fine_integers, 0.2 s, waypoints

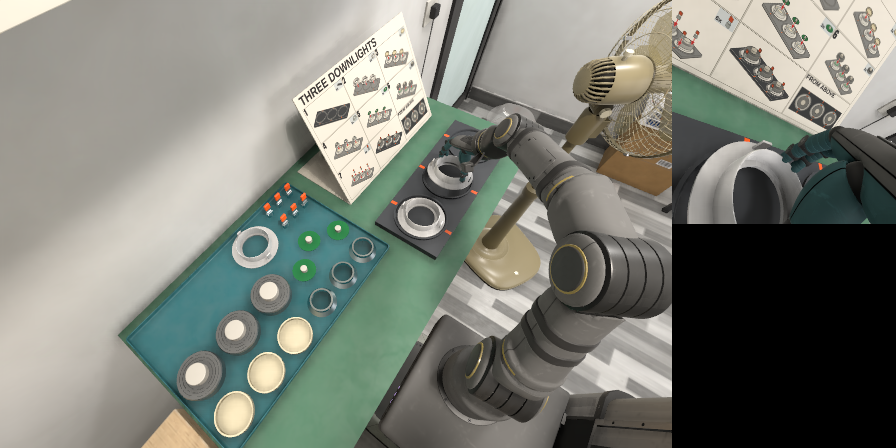R 335 -391 75, 0 1 -100, 83 -56 -1, 76, tips 12 -3 104, 20 85 105, 6 85 105. Base. Camera 234 185 688, 34 -38 -86, -80 -60 -5
33535,-39104,7497,-27644,-14763,14,7556,1231,-309,10422,2022,8479,10515,558,8536,10513,0,0,0

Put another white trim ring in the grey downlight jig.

33551,-39346,6779,-27719,-14782,25,6062,1344,2234,10417,1901,7096,10721,568,7388,10545,22,-11,1
